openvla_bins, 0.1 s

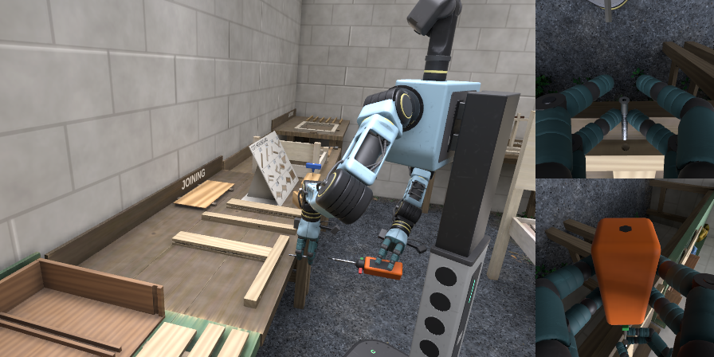R 349 270 1059, -53 70 -47, -13 -62 -77, 34, tips 19 -25 130, 19 26 131, -19 26 131, -19 -25 130. L 121 247 1112, -7 95 32, -30 28 -91, 19, tips 18 18 131, 19 -18 131, -19 -10 130, -19 10 129. Base. Camera 1376, 4 -95 -31

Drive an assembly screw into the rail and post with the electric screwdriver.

128 128 128 128 128 128 45 128 128 128 128 128 128 128 128 128 128 128 128 128 128 128 128 128 128 43 128 128 128 128 128 128 128 128 128 128 128 128 128 128 128
